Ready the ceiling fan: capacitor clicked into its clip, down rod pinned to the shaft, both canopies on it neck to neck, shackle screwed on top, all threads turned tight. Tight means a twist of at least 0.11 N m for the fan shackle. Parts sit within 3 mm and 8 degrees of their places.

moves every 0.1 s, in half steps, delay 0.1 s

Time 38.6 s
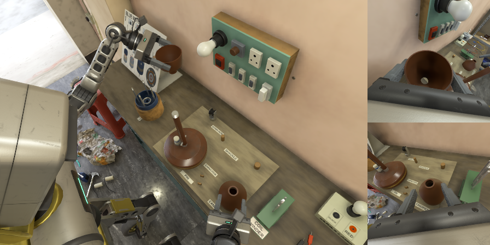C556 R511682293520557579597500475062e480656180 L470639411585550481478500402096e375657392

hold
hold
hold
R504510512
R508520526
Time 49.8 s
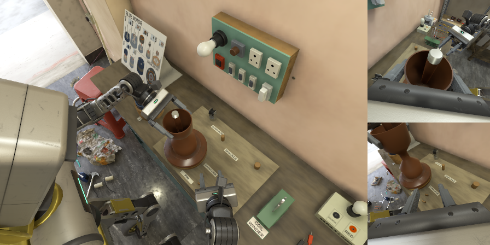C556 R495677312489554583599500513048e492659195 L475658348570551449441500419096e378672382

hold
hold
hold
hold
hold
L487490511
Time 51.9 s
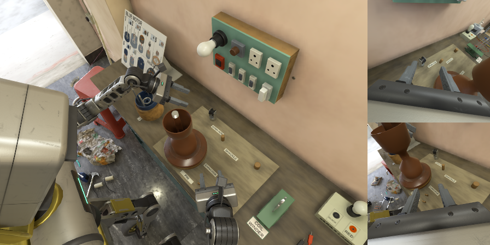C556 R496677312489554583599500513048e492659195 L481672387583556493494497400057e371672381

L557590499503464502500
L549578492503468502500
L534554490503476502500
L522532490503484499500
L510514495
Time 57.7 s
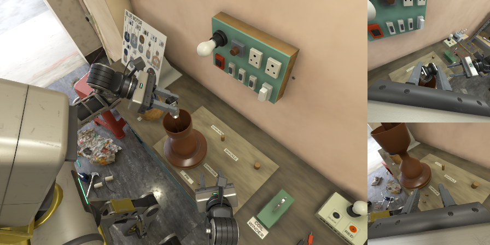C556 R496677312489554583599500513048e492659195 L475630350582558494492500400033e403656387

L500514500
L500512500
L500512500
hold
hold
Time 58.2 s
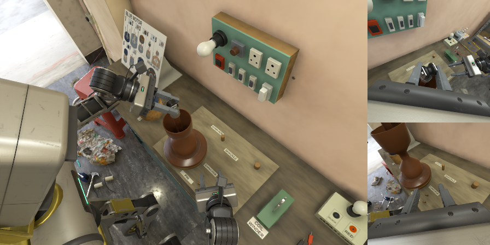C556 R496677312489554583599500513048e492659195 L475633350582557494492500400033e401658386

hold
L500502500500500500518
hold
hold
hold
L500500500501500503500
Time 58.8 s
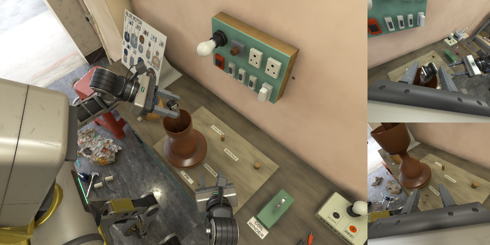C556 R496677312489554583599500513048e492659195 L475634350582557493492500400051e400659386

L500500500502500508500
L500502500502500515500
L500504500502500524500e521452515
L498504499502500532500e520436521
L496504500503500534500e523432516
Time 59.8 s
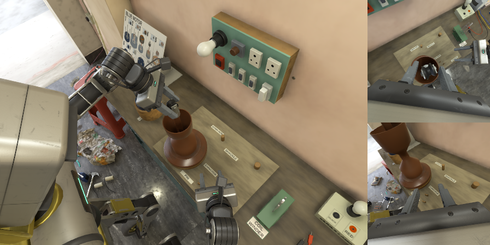C556 R496677312489554583599500513048e492659195 L474635350546589496492500400051e410636391

L495502501504500535500e524446491
L495500501503500534500e524450491
L494500499503500534500e519450488
L496500500502500532500e513446489
L496500500502500527500e512450488
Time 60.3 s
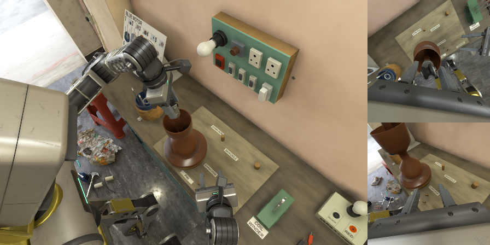C556 R496677312489554583599500513048e492659195 L472636350515599499493500400051e416622388

L497500501503500523500e509460489
L497498501502500515500e505468491
L497498501499500509500
hold
L500500500500500500500
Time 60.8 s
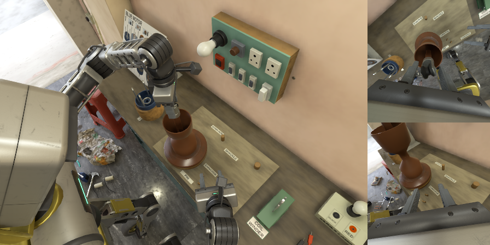C556 R496677312489554583599500513048e492659195 L472635350500600500493500400051e418612386

hold
hold
L500502500500460500500e482460503
L500502500500420500500e466424503
R498500499 L500498500500402500500e461410495
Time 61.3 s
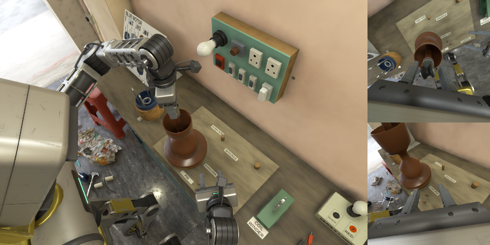C556 R496677312489554583599500513048e492659195 L472636350500600500512500401051e416609386

L500498500500400500500e471432490
L500498500500400500500
L500500500500402500500
L500500500500402500500
L500500500500402500500
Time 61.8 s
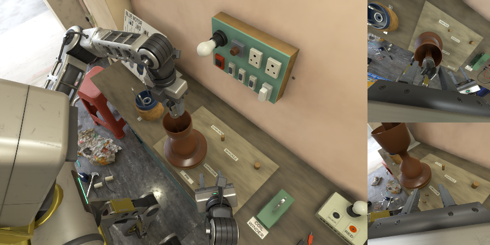C556 R495677312489554583599500513048e492659195 L472635350500600500586500449051e410594385

L500500500500402500500e491478495
L500500500500400500500
L500500500500400500500
L500500500500406500460
L500500500500432500460
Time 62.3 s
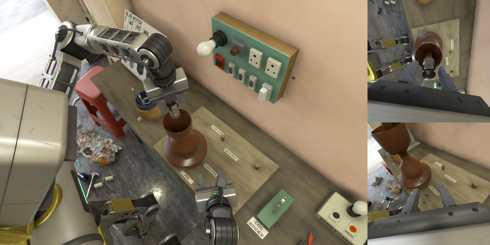C556 R495677312489554583599500513048e491659195 L472636350500600500593500538051e408589383

L500500500500460500460
L500500500500480500490
L500500500500494500490
L500500500500500500490
hold
hold
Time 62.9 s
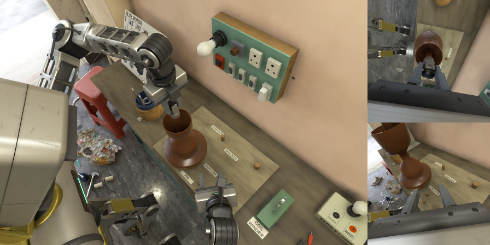C556 R495677312489554583599500513048e491659195 L472635350500600500579500561029e408588383

hold
L500500500500544500500
L500500500500588500500
L500500500500606500500
L500500500500606500500
L500500500500608500500e504514505
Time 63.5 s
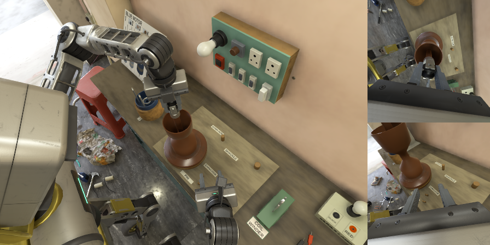C556 R495677312489554583599500513048e491659195 L472635350500600500600500505029e409591384

L500500500500608500500
L500500500500606500500
L500502500500606500500
L500502500498608499500
L500502500498608499500
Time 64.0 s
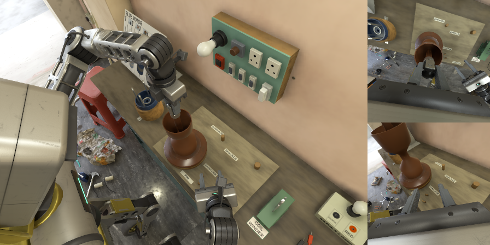C556 R495677312489554583599500513048e492659195 L471635350499600500559501419029e411595385

L501502498498608499500
L501502498498608499500e500500500
L501502498498606499500e496494500
L501502498498606499500
L501502498498608499500e502506501
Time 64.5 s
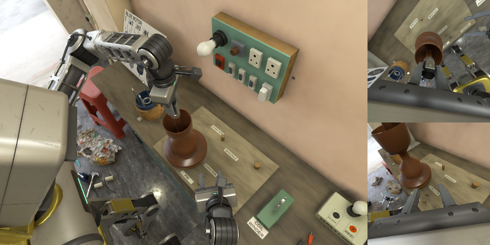C556 R495677312489554583599500513048e492659195 L471636350500600501465501406029e411597386

L501502498498608499500e496494500
L501502498498608499500
L500502500497608501500e501506503
L500502500497606501500e497496501
L500502500497606501500
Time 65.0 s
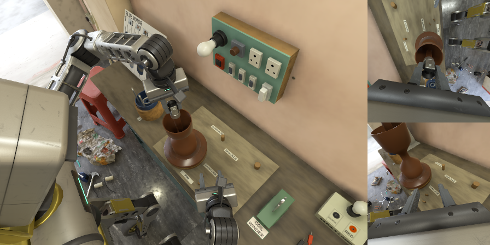C556 R495677312489554583599500513048e492659195 L472636350500600501402500479029e412598386

L499502497499608502500
L501502498499608502500e501498498
L500502500499608502500
L498502499499606502500e499504502
L498502499499606502500e498496499
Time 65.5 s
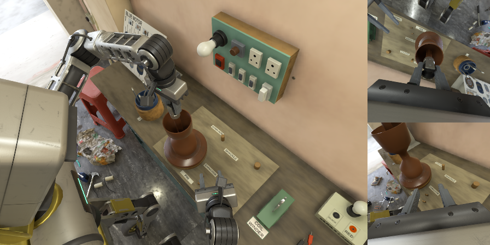C556 R495677311489554583599500513048e492659195 L472636350500600500429500570029e412598386

L500502500499608502500e498494499
L500502500499608502500
L499502502499600502522
L500502500500560500500
L500502500500510500500
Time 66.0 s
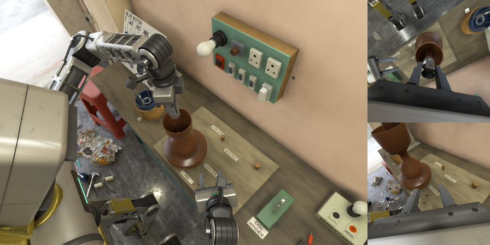C556 R495677312489554583599500513048e491659195 L472636350500600500514500599047e412599386

L500498500500454500500
L500498500500412500500e493482496
L500500500500396500500
L500500500500394500500
L500500500500392500500
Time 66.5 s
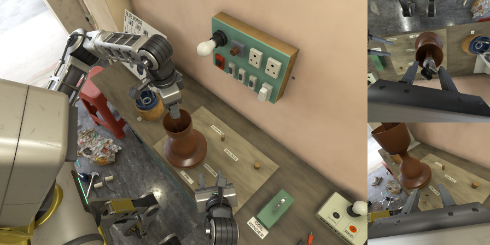C556 R495677312489554583599500513048e492659195 L472636350500600500456500590051e411597386

L500500500500392500500e491478495
L500498500500394500500
L500498500500394500500
L500500500500392500500
L500500500500392500500e490480494
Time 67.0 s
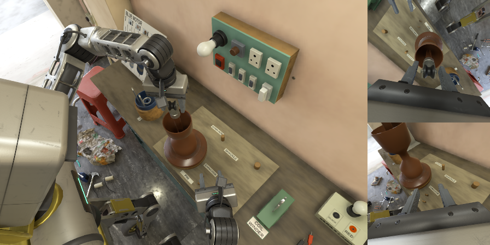C556 R495677312489554583599500513048e492659195 L472636350500600500401500512051e410593384

L500500500498394499500
L500500500500394500500
L500500500500394500500e492478490
L500500500500392500500
L498500499500392500500
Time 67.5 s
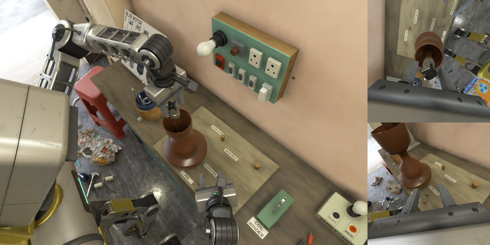C556 R495677312489554583599500513048e492659195 L472636350500600500435500424051e408588382

L500500500500394500500
L500500500500394500500e492474486
L500500500500392500500
L500500500500392500500
L500500500500394500500
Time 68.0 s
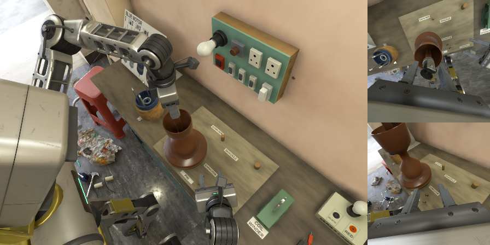C556 R495677312489554583599500513048e492659195 L472636350500600500529500404051e406581379

L500500500502394501500e494472480
L500500500502394501500
L501498498500394500500
L500500500500392500500
L499500502500392500500e492472474
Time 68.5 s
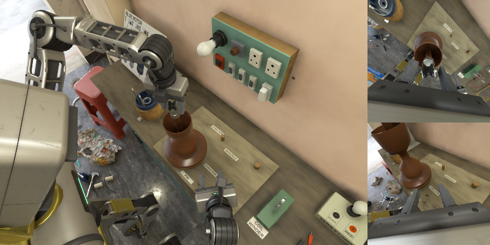C556 R495677312489554583599500513048e492659195 L472636350500600500596500471051e404575374

L500500500500394500500
L500500500500394500500e498484485
L500500500500398500460
L500500500500426500460
L500500500500458500461
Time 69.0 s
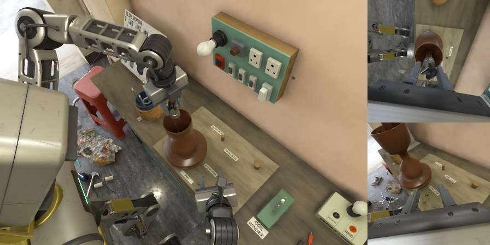C556 R495677312489554583599500513048e492659195 L472636350500600500579500562034e403569369

L500500500500482500500
L500500500500494500500
hold
hold
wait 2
L500500500500544500500
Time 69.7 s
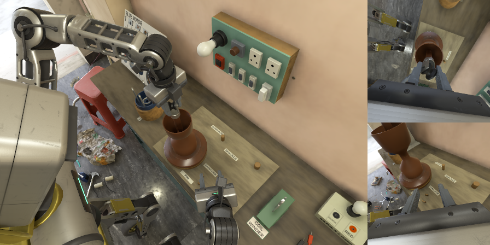C556 R495677312489554583599500513048e492659195 L472636350500600500570500571033e403568367

L500500500500586500500
L500500500500604500500
L500500500500604500500
L500500500500604500500
L500500500500604500500
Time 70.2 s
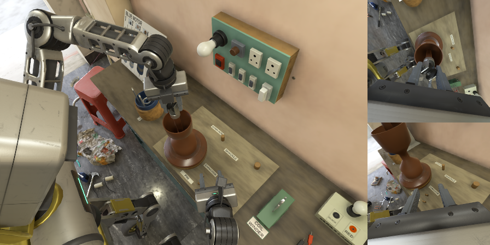C556 R495677312489554583599500513048e492659195 L472636350500600500600500500033e404573373

L500500500500606500500
L500500500498606499500
L500500500498604499500e504522516
L500500500500604500500
L501500498500604500500
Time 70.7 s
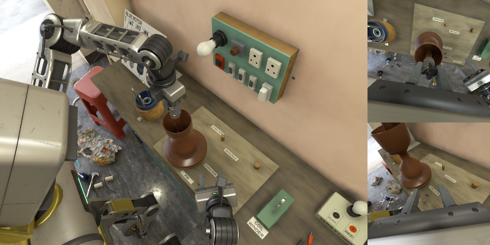C556 R495677312489554583599500513048e492659195 L472636350500600500556500417033e405580378

L500500500498604499500
L500500500498606499500e504520512
L500500500498606499500
L501500498500604500500
L501500498498604499500
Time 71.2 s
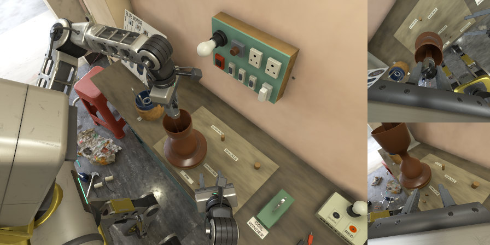C556 R495677312489554583599500513048e492659195 L472636350500600500463500407033e407586382

L500500500498606499500e505518508
L500500500498606499500
L501500498500604500500
L501500498500604500500
L501500498499606502500
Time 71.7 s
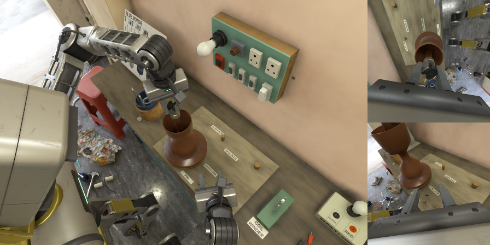C556 R495677312489554583599500513048e492659195 L472636350500600501403500478033e409592384

L500500500497606501500e504514505
L500500500498604499500
L498500499500604500500
L500500500500606500500
L500500500499606502500
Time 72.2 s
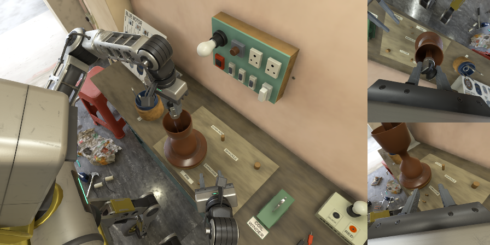C556 R495677312489554583599500513048e492659195 L472636350500600500427500568033e411597385

L500500500500604500500e506512501
L498500499500598500518
L500500500500558500500
L500500500500508500500
L500500500500454500500
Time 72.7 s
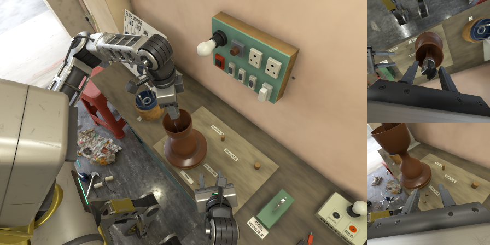C556 R495677312489554583599500513048e492659195 L472636350500600500491500600051e412600386

L500500500500414500500
L500500500500396500500e493480496
L500500500500394500500
L500500500500394500500
L500500500500392500500
